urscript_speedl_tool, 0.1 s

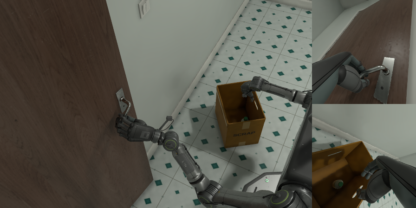R 447 1758 1342, 26 96 -6, -41 17 89, 42, tips 18 26 148, 25 86 149, 5 86 149, -15 87 145, -33 89 130. L -277 1181 835, -73 6 68, 54 65 53, 6, tips 18 -44 148, 25 -67 149, 5 -67 149, -15 -69 145, -33 -72 130. Camera 2151, -8 79 60, 99 10 0

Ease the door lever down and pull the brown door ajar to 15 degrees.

speedl(in_tool([0.000, 0.000, 0.000, 0.00, 0.00, 0.00]), a=5) # right
rq_move(161) # right
set_thumb([0.000, 0.000, 0.000]) # right
set_index([0.000, 0.000, 0.000]) # right
set_middle([0.000, 0.000, 0.000]) # right
set_ring([0.000, 0.000, 0.000]) # right
set_little([0.000, 0.000, 0.000]) # right
speedl(in_tool([-0.002, 0.002, -0.073, -0.08, 0.08, 0.03]), a=5) # left
rq_move(242) # left
set_thumb([0.000, 0.000, 0.000]) # left
set_index([0.000, 0.000, 0.000]) # left
set_middle([0.000, 0.000, 0.000]) # left
set_ring([0.000, 0.000, 0.000]) # left
set_little([0.000, 0.000, 0.000]) # left
